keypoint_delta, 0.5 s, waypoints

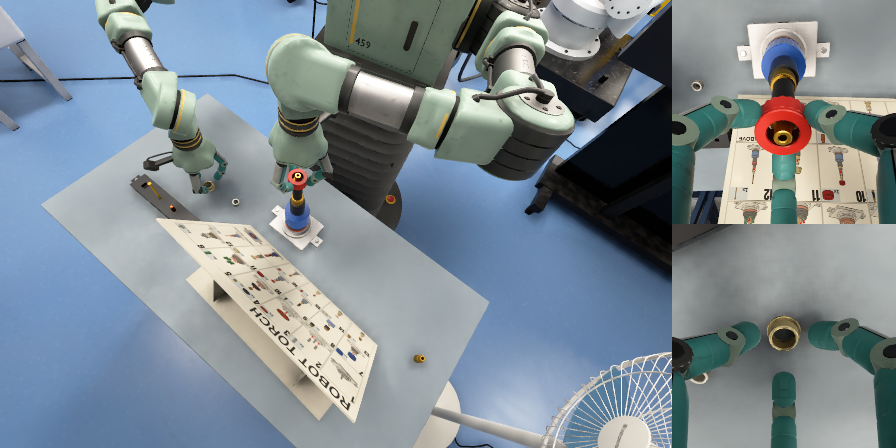R -246 706 434, 0 100 0, -2 0 100, 38, tips 0 -27 146, 23 14 147, -24 14 146. L -12 513 333, 0 100 0, 98 0 -18, 32, tips 0 24 146, 21 -13 146, -21 -12 146. Base. Camera 744, 11 90 42, 99 -12 0

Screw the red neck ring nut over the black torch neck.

R500500500500500495500500504t500500500i501500500m500500500 L500508500484500503515500498t500490496i488508494m514507494 B500500500
